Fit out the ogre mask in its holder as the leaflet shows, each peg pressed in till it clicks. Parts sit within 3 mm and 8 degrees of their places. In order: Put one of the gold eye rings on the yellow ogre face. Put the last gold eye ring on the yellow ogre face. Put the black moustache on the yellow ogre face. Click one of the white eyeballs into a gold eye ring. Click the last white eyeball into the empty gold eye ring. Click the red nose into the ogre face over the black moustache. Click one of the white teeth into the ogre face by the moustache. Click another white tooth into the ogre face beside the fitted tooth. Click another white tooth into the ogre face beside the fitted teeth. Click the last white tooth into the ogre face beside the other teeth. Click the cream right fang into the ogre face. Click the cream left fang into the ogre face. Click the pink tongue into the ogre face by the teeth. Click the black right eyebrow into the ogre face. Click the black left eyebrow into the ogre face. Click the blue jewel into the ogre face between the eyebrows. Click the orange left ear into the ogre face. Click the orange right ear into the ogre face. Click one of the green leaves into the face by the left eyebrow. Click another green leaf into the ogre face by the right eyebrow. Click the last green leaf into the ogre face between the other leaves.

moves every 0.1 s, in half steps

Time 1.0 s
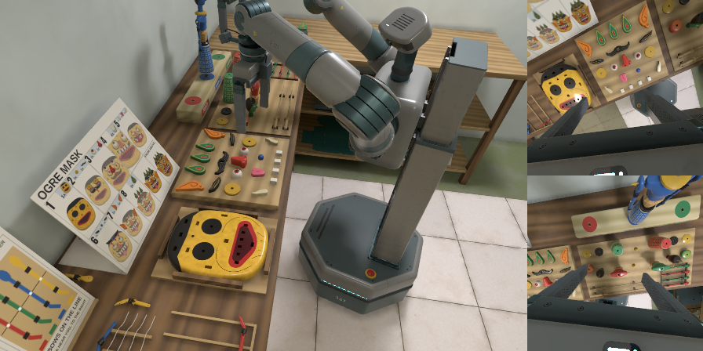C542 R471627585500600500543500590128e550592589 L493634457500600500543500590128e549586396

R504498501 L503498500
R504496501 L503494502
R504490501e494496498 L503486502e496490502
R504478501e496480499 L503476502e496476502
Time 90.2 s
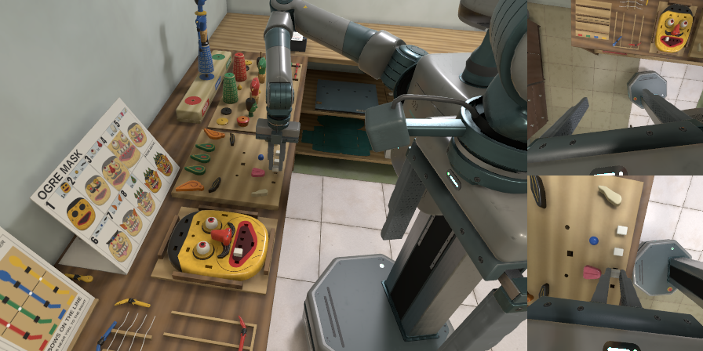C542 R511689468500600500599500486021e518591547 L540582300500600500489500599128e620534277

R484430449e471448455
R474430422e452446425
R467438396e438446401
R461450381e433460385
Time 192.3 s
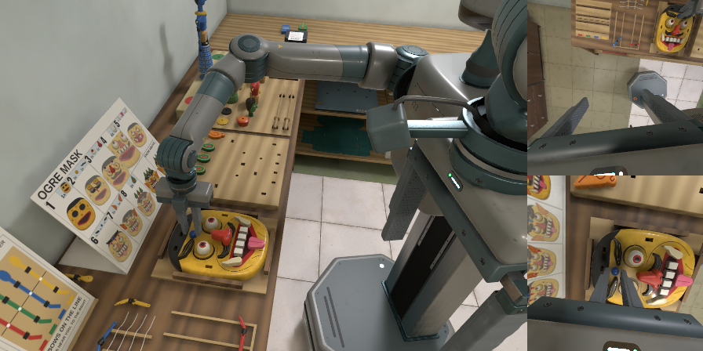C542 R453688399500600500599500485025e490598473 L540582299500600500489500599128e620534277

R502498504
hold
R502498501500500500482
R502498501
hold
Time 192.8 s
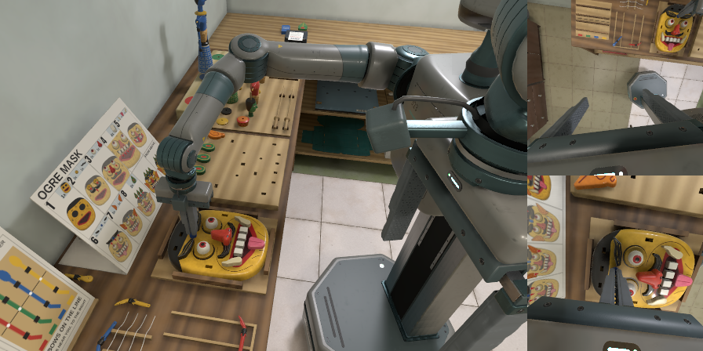C542 R453688399500600500599500485003e490598473 L540582299500600500489500599128e620534277

hold
R503502502
R503506502
R505518504
R505532506
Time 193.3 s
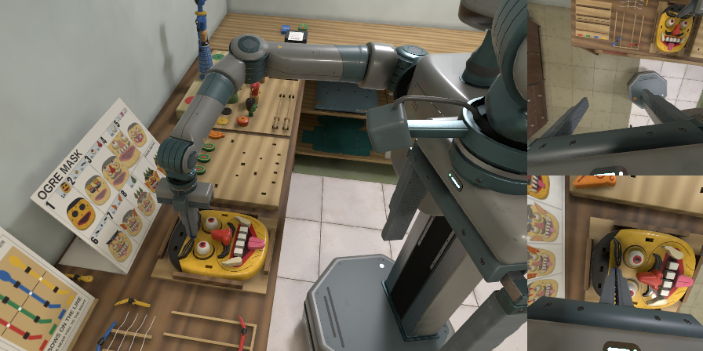C542 R453689399500600500599500485003e490598473 L540582299500600500489500599128e620534277

R507540508
hold
R507538508
hold
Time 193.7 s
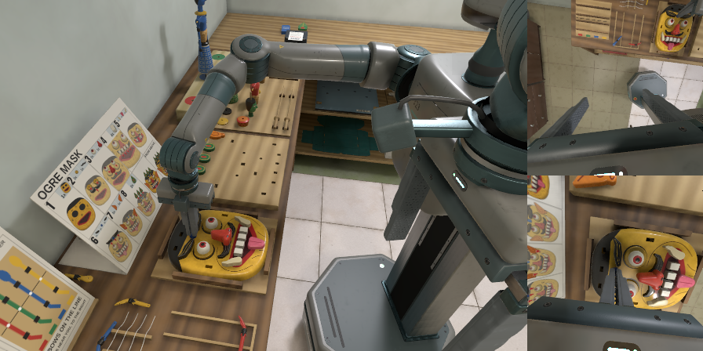C542 R453689399499600499599501485003e490599473 L541582299500600500489500599128e620534277

hold
hold
R505512506501486498500
R502488507501472498500
R501472516501460498500
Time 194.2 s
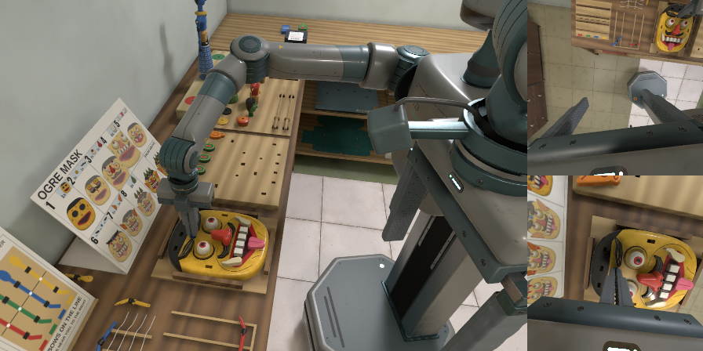C542 R453689399499600499600501492003e490599474 L540582299500600500489500599128e620534277

R499462527501456498505
R501458541500454500500
R501464551500454500509e502478537
R497474559500454500500
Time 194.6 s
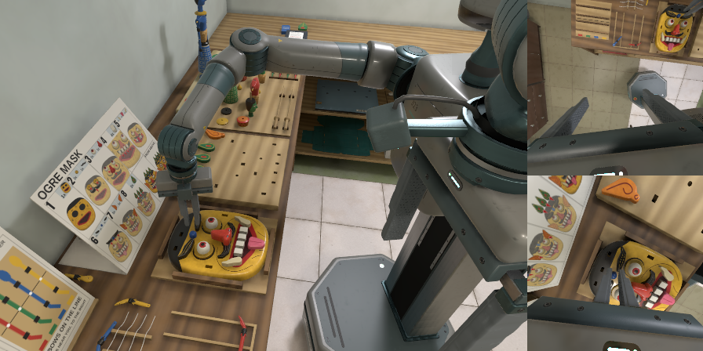C542 R453683405500600500598500519015e490595480 L540582300500600500489500599128e620534277

R492480562500456500510
R494488566501456498500
R495492565500456500509
R497494566500454500500
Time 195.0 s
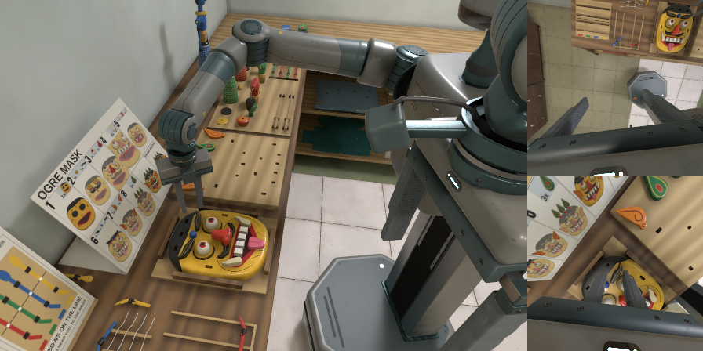C542 R451681416500600500590500544034e491593489 L540582299500600500489500599128e620534277

R495496565500454500509
R494498566500454500500
R495502565500456500507
R495504565500456500500
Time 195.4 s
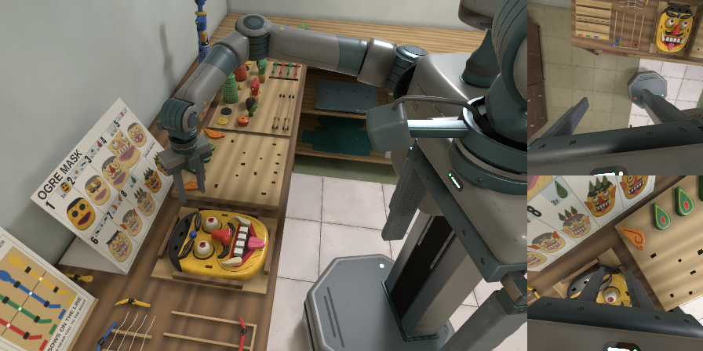C542 R450680427500600500574500567050e493594499 L540582299500600500489500599128e620534277

R495506565500456500500
R495508565500454500500
R495512565500454500500
R495518565500456500500
